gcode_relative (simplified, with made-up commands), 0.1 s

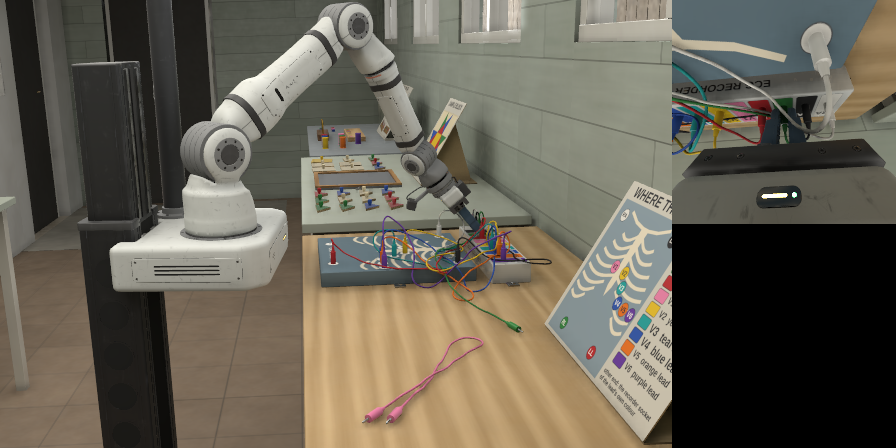R 609 360 867, 62 8 -78, -12 99 0, 11. Base. Camera 410 -1461 1312, -8 97 -23, 100 7 -3

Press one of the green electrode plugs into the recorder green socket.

G91 G1 X-0.7 Y0.0 Z0.5 A0.0 B0.0 C0.0 S20.7
